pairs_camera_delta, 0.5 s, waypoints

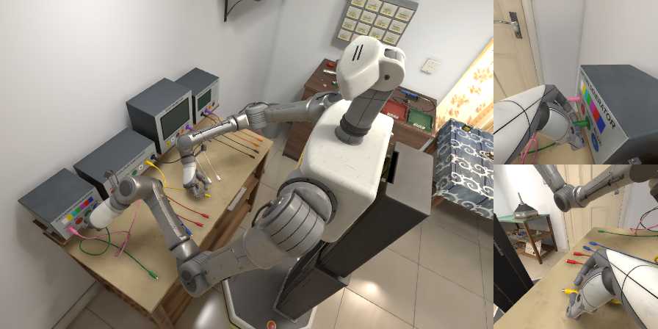R -186 123 1144, 50 67 54, -29 72 -63, 6, tips 17 34 122, 18 67 123, 7 47 80, -11 44 71. L -538 182 899, -61 21 76, 44 -71 56, 0, tips 18 -41 122, 19 -62 123, 7 -48 69, -11 -46 61. Base. Camera 1744, 13 -64 -76

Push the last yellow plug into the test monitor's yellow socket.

R: position x=+0 y=+15 z=+11 rotation rx=-0.1 ry=+0.0 rz=+0.1 grip=-1 thumb thumb_x=-1 thumb_y=+0 thumb_z=+0 index index_x=+0 index_y=+0 index_z=+0 middle middle_x=-1 middle_y=+0 middle_z=+0 ring ring_x=+0 ring_y=+0 ring_z=+0 | L: position x=-8 y=-4 z=+2 rotation rx=+0.1 ry=-0.1 rz=+0.1 grip=+1 thumb thumb_x=+5 thumb_y=-37 thumb_z=-23 index index_x=+9 index_y=+34 index_z=-28 middle middle_x=+0 middle_y=+0 middle_z=-1 ring ring_x=+0 ring_y=+0 ring_z=-1 | base forward=+0 left=+0 turn_left=+0.0
